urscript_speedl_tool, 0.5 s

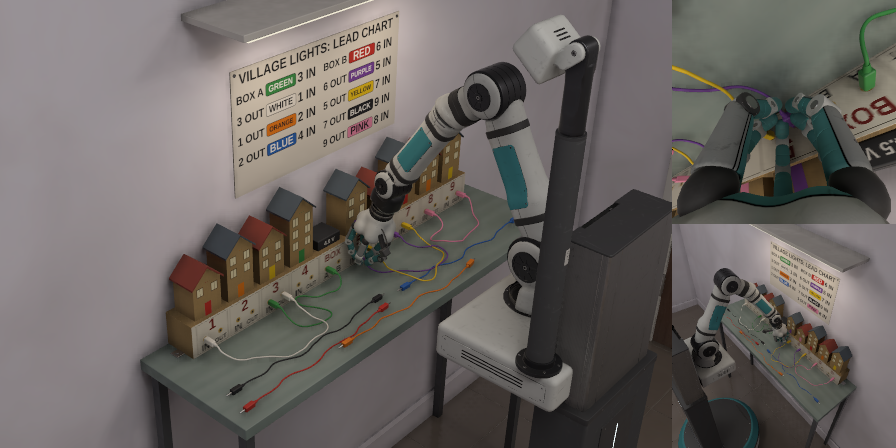R 83 1327 2126, -25 94 23, -70 -34 63, 16, tips 0 -18 147, 16 -5 147, 11 11 146, -11 11 146, -16 -5 147. Base. Camera 2229, 1 50 86, 100 -1 0

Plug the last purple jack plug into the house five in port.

speedl(in_tool([-0.001, -0.021, -0.005, 0.00, 0.00, 0.00]), a=5)
rq_move(205)
set_thumb([0.000, -0.016, 0.000])
set_index([0.012, -0.004, -0.001])
set_middle([0.008, 0.021, 0.003])
set_ring([-0.006, 0.020, 0.003])
set_little([-0.014, -0.006, 0.000])
set_base([0.000, 0.000, 0.000])
